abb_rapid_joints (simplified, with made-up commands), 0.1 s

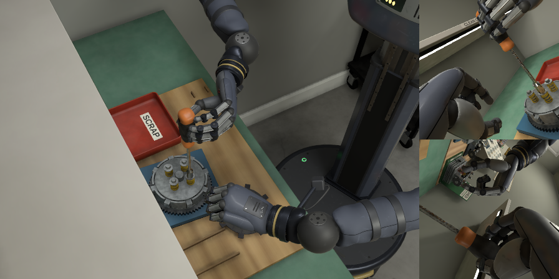R joints 25 58 -55 126 -35 -41 -2, 553 -209 282, 94 -34 -5, 34 94 -4, 26, tips 15 26 125, 22 67 125, 3 68 125, -12 67 122, -28 63 109. L joints 50 14 -58 62 117 -39 -75, 612 -91 181, 15 -60 -79, -19 76 -62, 13, tips 15 -27 124, 15 -66 125, 7 -43 74, -10 -40 66, -21 -39 60. Torso joints 857. Base. Camera 999 203 1117, -44 -36 -82, -63 78 0
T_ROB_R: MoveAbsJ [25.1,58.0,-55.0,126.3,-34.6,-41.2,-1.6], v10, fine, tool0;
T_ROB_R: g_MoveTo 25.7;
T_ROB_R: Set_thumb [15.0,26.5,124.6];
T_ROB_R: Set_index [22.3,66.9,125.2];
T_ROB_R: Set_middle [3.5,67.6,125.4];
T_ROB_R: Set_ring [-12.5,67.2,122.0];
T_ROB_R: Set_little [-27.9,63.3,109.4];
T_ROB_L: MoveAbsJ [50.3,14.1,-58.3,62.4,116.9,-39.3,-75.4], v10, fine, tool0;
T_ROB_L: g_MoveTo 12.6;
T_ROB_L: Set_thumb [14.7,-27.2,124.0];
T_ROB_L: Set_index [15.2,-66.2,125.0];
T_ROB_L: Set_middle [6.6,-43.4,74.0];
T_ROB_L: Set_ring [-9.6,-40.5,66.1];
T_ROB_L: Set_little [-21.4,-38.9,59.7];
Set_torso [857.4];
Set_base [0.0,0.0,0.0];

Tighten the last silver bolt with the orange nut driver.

T_ROB_R: MoveAbsJ [25.4,51.6,-55.7,126.9,-33.9,-54.1,-6.7], v300, fine, tool0;
T_ROB_R: g_MoveTo 10.8;
T_ROB_R: Set_thumb [18.8,71.2,101.6];
T_ROB_R: Set_index [20.2,41.5,115.3];
T_ROB_R: Set_middle [4.0,56.2,121.8];
T_ROB_R: Set_ring [-11.4,61.0,120.5];
T_ROB_R: Set_little [-28.5,62.5,109.3];
T_ROB_L: Set_thumb [14.9,-27.2,124.0];
T_ROB_L: Set_index [15.1,-66.4,125.0];
T_ROB_L: Set_middle [6.5,-43.3,73.6];
T_ROB_L: Set_ring [-9.6,-40.3,65.8];
T_ROB_L: Set_little [-21.2,-39.0,59.8];
